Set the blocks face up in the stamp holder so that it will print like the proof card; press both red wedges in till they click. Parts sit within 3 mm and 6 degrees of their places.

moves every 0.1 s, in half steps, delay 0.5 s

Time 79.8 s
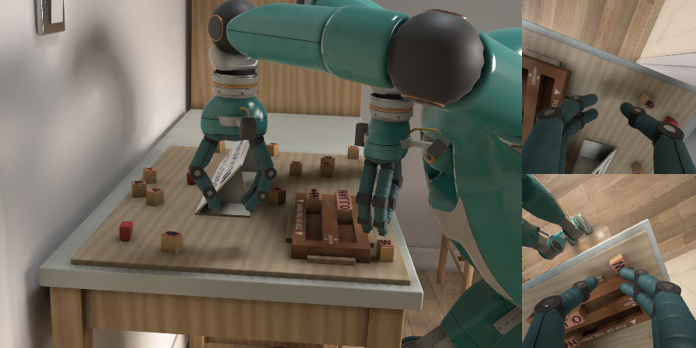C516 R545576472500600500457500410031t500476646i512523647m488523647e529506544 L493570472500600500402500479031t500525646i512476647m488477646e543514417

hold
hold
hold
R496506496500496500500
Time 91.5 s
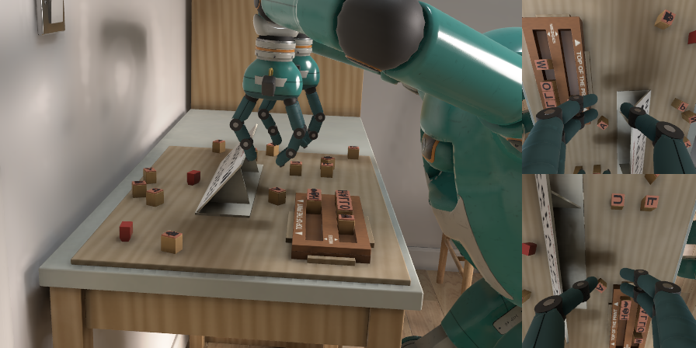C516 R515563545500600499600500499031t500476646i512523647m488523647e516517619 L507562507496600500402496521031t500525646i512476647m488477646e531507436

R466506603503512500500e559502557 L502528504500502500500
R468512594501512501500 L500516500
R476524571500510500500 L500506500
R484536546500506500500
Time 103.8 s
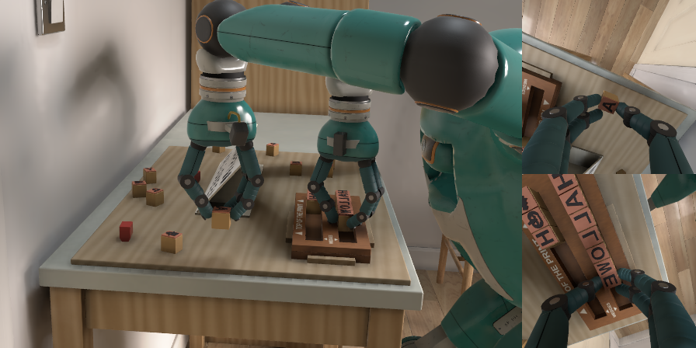C516 R533580486501600499590498457017t500483645i512519647m488516646e516517560 L489570463500600500404500472018t500518646i512481647m488484646e546515414

R500486503t500499500i500499500m500501500 L535494539503592491500
R496476513500506500500t500495500i500504500m500504500 L536496537505594491500
R488470530500512500500t500495500i500503500 L536500537507594490500
R476468557500524500500i500502499m500504501 L535498539510596490500
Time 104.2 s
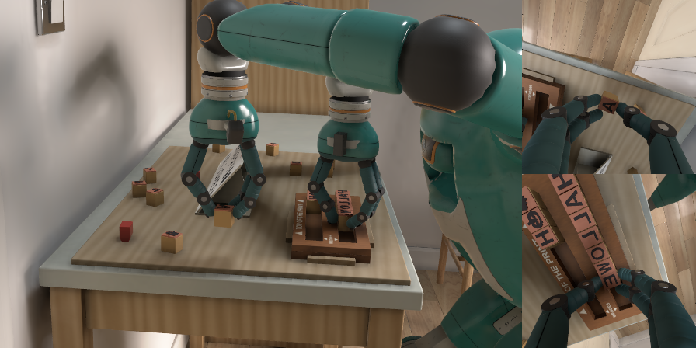C516 R533580486501600499590498457019t500483646i512520647m488517646e516517560 L492570465502600500400502494018t500518646i512481647m488484646e545515415

R467472584503536500500 L535498539510594490500
R459474601503544500500 L535500542511594488500e482502519
R456474607503546500500e493478606 L535502539514594488500
R456476607501546499500e501478612 L535502539515594490500
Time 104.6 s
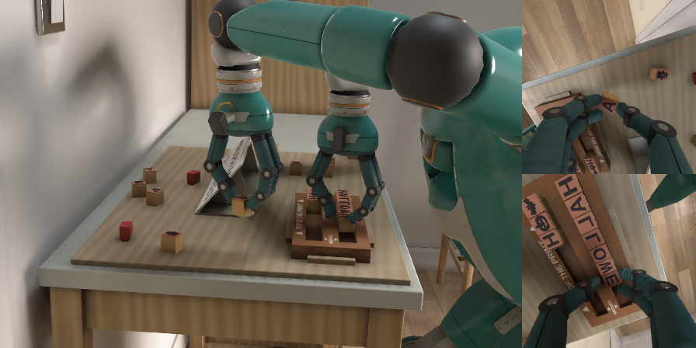C516 R532576488501600499589498454026t500478646i512523647m488521646e515514563 L499569473509600500419507558018t500518646i512481647m488484646e542515417

R457476606501548499500 L536504537518594490500
R457476609503548500500 L536508537520594488500
R456476607501546501500 L533508537520592488500
R454478609501546501500e531492604 L535510539521592490500
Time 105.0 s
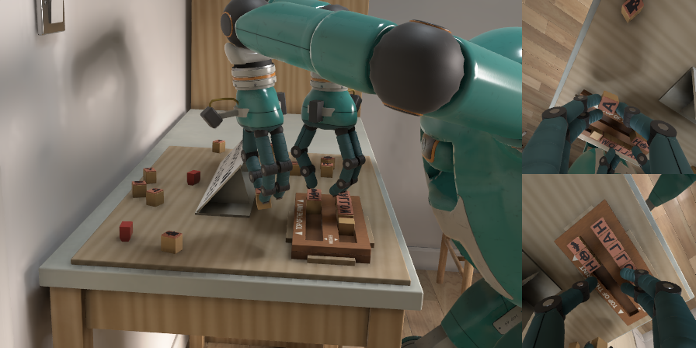C516 R525570506501600499573499432031t500475646i512524647m488524647e512510584 L507568482516599499477505597018t500518646i512481647m488484646e538516421

R456480607501548499500e538490597 L535510539522590488500
R456482607501548499500e542496592 L533512535522584488500
R456488607503546500500e543504585 L528512529522572491500
R454494609503546500500e547506581 L519510521517552494500
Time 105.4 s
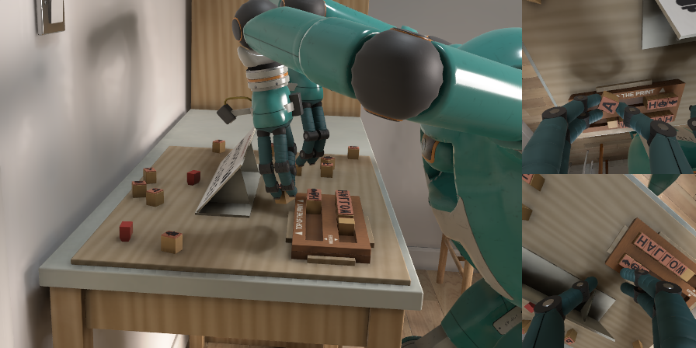C516 R517565527501600499549499413031t500475646i512524647m488524647e514507602 L514569489522598499536493593018t500518646i512481647m488484646e535519424

R456498607501546501500 L510504512508528497500
R456502607501548501500 L506502506503512497500
R456510607501548501500
R454522606500548500500
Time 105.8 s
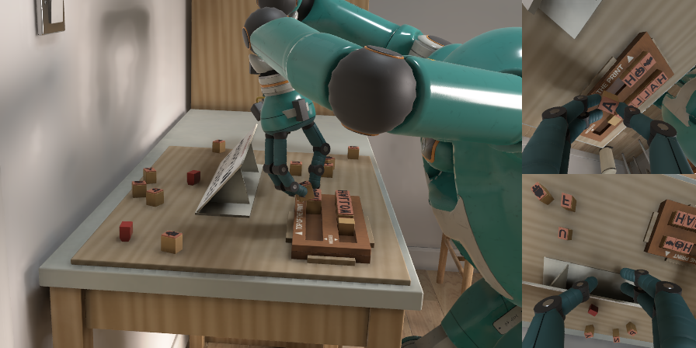C516 R506560553501600499511499401031t500475646i512524647m488524647e524507629 L522572498529596498587474542018t500518646i512481647m488484646e529526430

R456536607501546499500e541516544
R454546609503546500500e536516537
R454550606501546501500e530518532
R458550599501544501500
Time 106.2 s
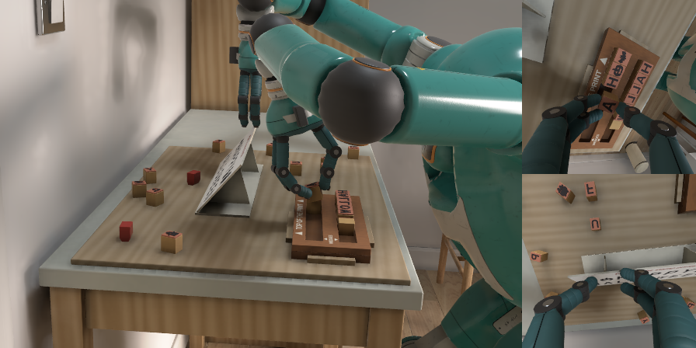C516 R496561577500600499476499403031t500475646i512524647m488524647e534510643 L524573500531595498593470523018t500518646i512481647m488484646e528528431

R464544584501538501500
R474530559501526501500
R487514531500514503500
R496506513
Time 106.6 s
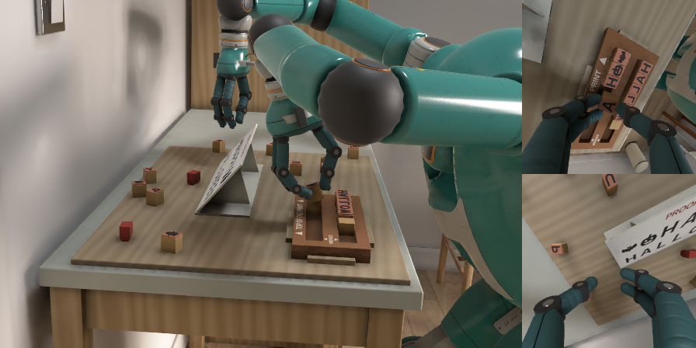C516 R488567597501600500448500415031t500475646i512524647m488524647e540512650 L524573500531595498592470524018t500518646i512481647m488484646e528528431

R499502501500502500500
R499500499
hold
hold
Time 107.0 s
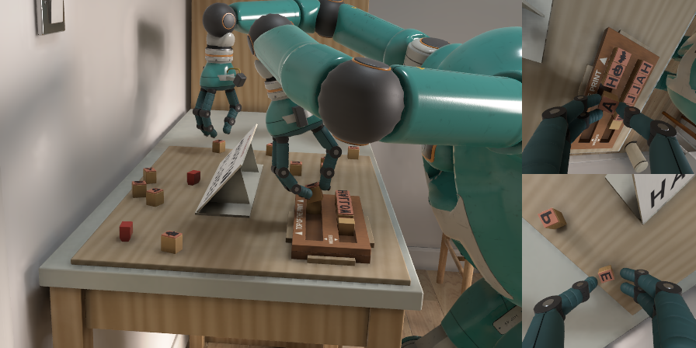C516 R480577616500600500426500433031t500475646i512524647m488524647e544516654 L524573500531595498592470524018t500518646i512481647m488484646e528527431

hold
hold
L501510501499496501500
L501518501497494500500
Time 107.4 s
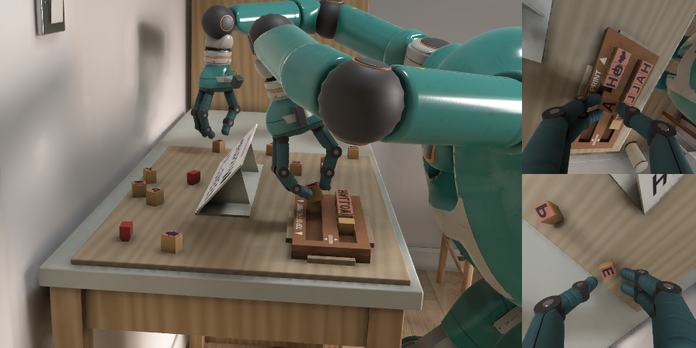C516 R480577617500600500425500434031t500475646i512524647m488524647e544516654 L524573500531595498592470524018t500518646i512481647m488484646e528527431

L503522500
L500518500500498500500
L499514501
L497508500
L494504500
L494500500500500503500
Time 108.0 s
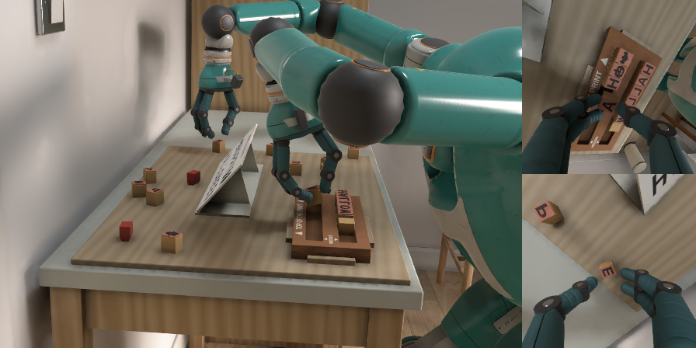C516 R480577617500600500425500434031t500475646i512524647m488524647e544516654 L524575500532595497592470526018t500518646i512481647m488484646e528529431

L500500500502500513500
L506500500502500524500
L508502500504500531500
L510504501504500534500e514484483
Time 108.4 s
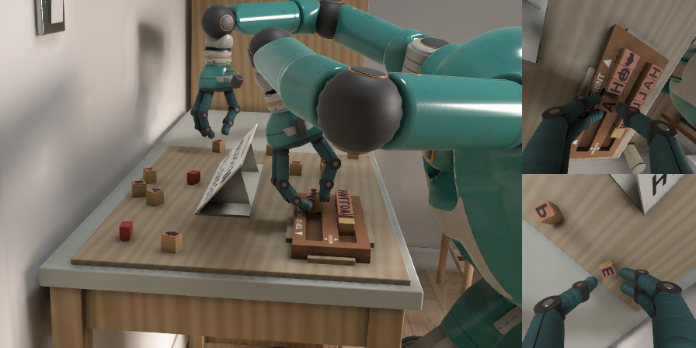C516 R480577617500600500425500434031t500475646i512524647m488524647e544516654 L524578500531595498592470527018t500518646i512481647m488484646e528530431

L509506503503500528500e511484488
L507508504502500521500
L506506506
L503506506
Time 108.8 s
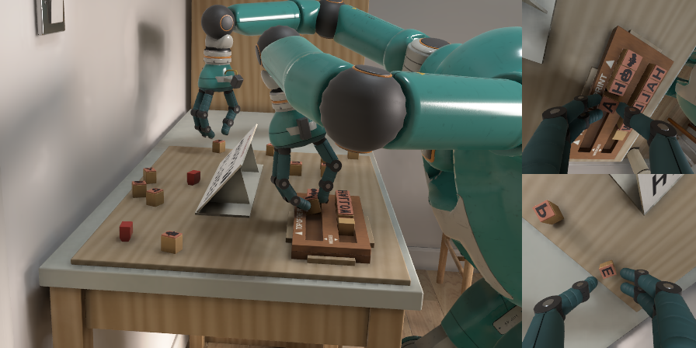C516 R480577617500600500425500434031t500475646i512524647m488524647e544516654 L524578500520598498595481527018t500518646i512482647m488484646e530528429

hold
hold
hold
R505494491 Lt500498499i500502499
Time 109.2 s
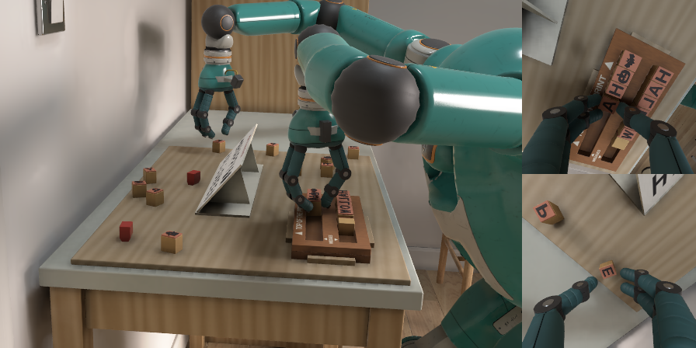C516 R480577617500600500425500434031t500475646i512524647m488524647e544517654 L525579501501600500596499526018t500518646i512482647m488484646e531526427

R511486477496502502500 L501502501t500501500i500501500
R522468451490506502500 L501500501t500502500i500499500m500498500
R532452429486508500500e506478497 L500496500t500503500i500497500m500497500
R540442411482510499500 L500492500t500504500i500496500m500495500
R544440401479512499500 L497488497t500501500i500499500m500499500
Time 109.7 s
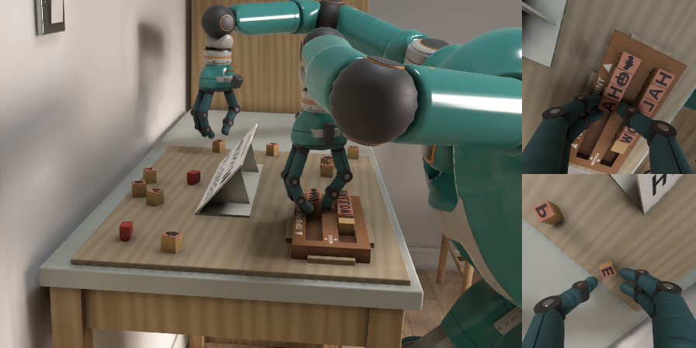C516 R480577617500600500425500434031t500475646i512524647m488524647e544517654 L526580502501600500596499527018t500518646i512482647m488484646e531527427

R547452396479512499500 L487480493500496500500t500504500i500497500m500496500
R547466396479512499500 L473470485500492500500m500496500
R547480396477512498500 L447468474500486500500
R547492396477512498500 L423470462500482500500i500500499
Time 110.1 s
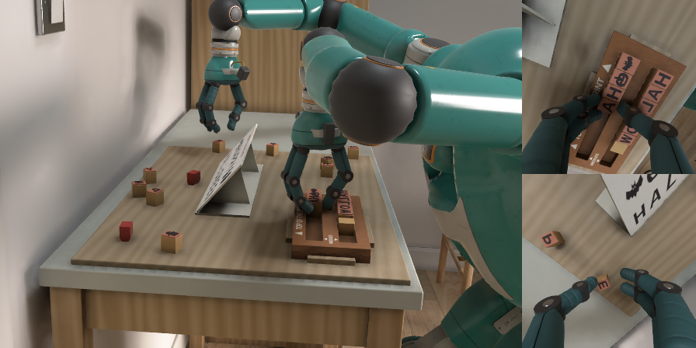C516 R485569605499600492422494438031t500475646i512524647m488524647e545513654 L526579502501600500596499527022t500520646i512479647m488482646e531526428

R547502396477512498500e483492483 L407476453499478501500
R546506397477512498500e480492481 L404482450499476501500
R547508398477512495500e473496474 L401488450499476501500
R547510398477512495500e468498470 L401492450500476503500
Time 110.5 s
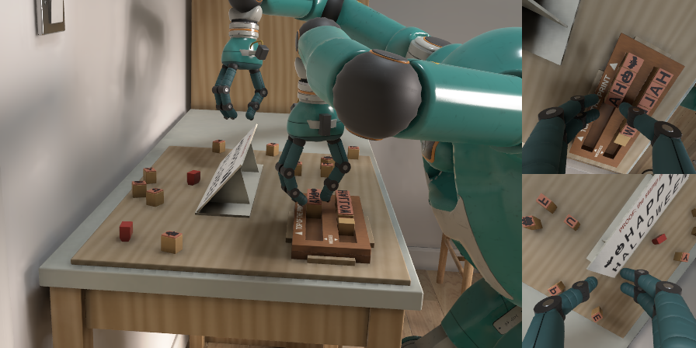C516 R494560585498598479417486446031t500475646i512524647m488524647e544511652 L523575500501600500596499529029t500524646i512477647m488479646e532524426

R547516396477510495500e464498465 L401496450500476503500
R547520396477510495500 L403500451499476501500
R546522397477510495500 L410504455499478501500
R546524397477510495500 L421506461500480503500
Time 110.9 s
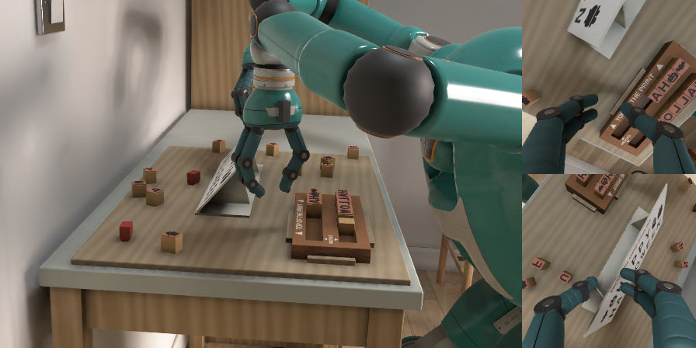C516 R505560559496592462412479458031t500475646i512524647m488524647e539510647 L502570489501600500589499546031t500525646i512477646m488477646e534523424

R546526397477510495500 L446506473500486503500
R547526396477512495500 L470504485499492501500
R547526396477510495500e447518414 L487502496
R547526396476510493500
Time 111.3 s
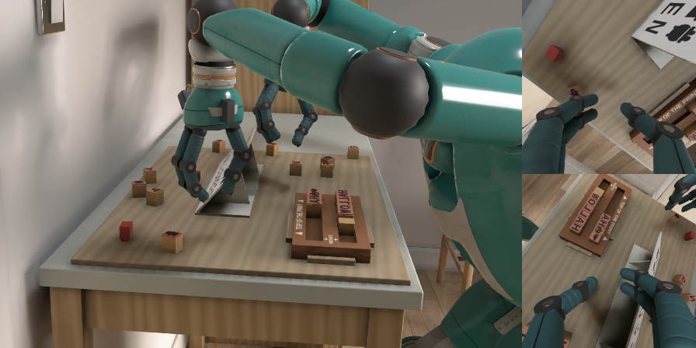C516 R514563538496586449409476467031t500475646i512524647m488524647e532509641 L483569480501600500580499559031t500525646i512477646m488477646e532524426

R539526404479508493500 L500500500
R532524417481508493500
R521516443487506496500
R512508470491504497500
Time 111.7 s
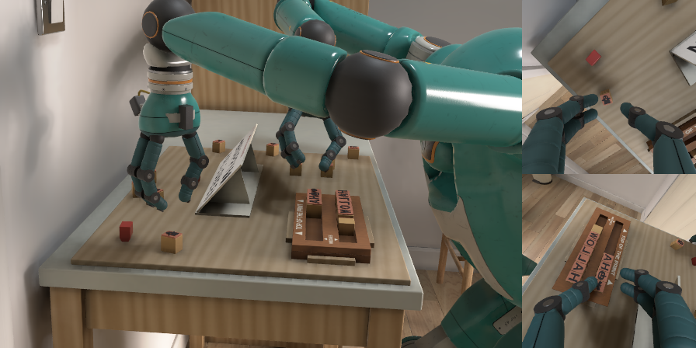C516 R525568512494576435405475479031t500475646i512524647m488524647e518513621 L471570473500600500573499568031t500525646i512477646m488477646e529525430

R505504489
hold
hold
hold
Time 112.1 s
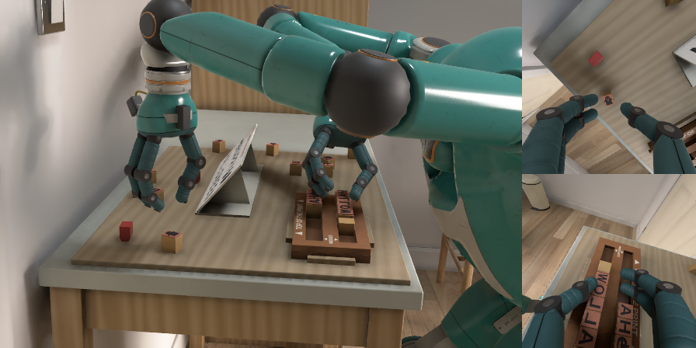C516 R533573494494567426404477487031t500475646i512524647m488524647e511522607 L470570473500600500573500568031t500525646i512477646m488477646e529525430

hold
hold
hold
R497510494e500498492
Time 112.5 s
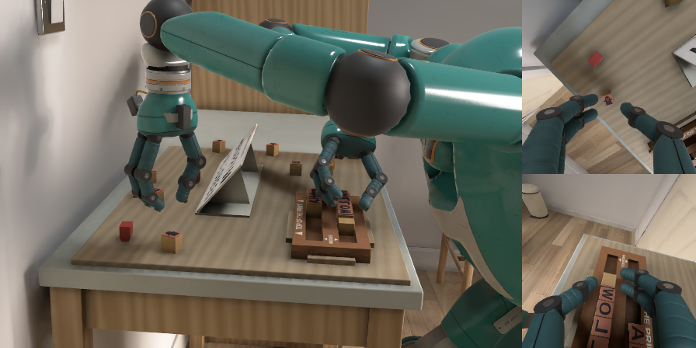C516 R535574490493564424403478490031t500475646i512524647m488524647e510527603 L470570473500600500573500568031t500525646i512477646m488477646e529525430

R496518490e498506487
R497518489e497514489
R497516492
R500512494
R500508497
hold
R499502499500502500500
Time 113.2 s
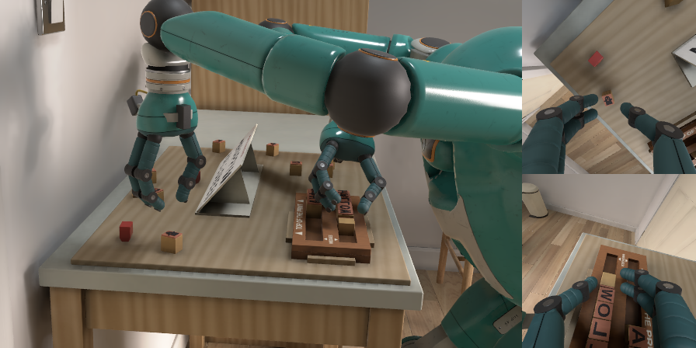C516 R534576489493564424403478490031t500475646i512524647m488524647e509527602 L471570473500600500573500568031t500525646i512477646m488477646e529525430

Rt500505500i500496500m500495500
Ri500495500
Rt500505500i500495500m500495500
Rt500505500i500495500m500495500
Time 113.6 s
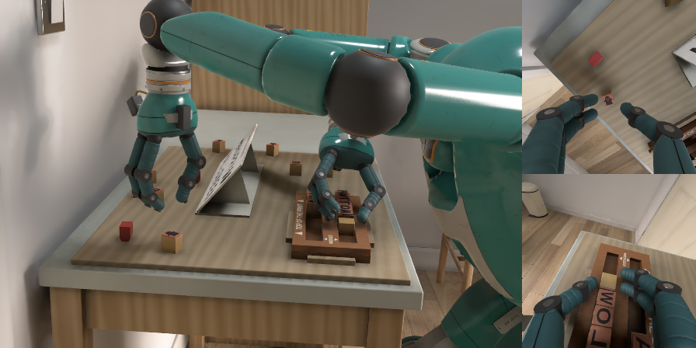C516 R534579488493564424403478490031t500475646i512524647m488524647e509530600 L471570473500600500573500568031t500525646i512477646m488477646e529525430

Rt500501500i500499500m500499500
Rt500504498i500498499m500498499
Ri500499499
R500502500t500505499i500498500m500496499
